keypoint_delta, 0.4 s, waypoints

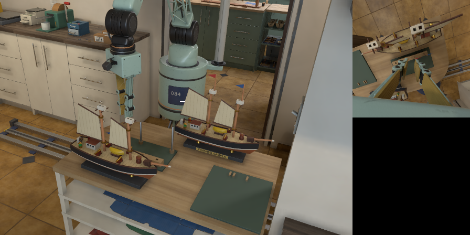R -171 590 1097, 1 100 1, -63 0 77, 24. Base. Camera 1635, 2 49 87, 100 -4 0

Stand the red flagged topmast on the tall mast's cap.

R494531518482499489525499508
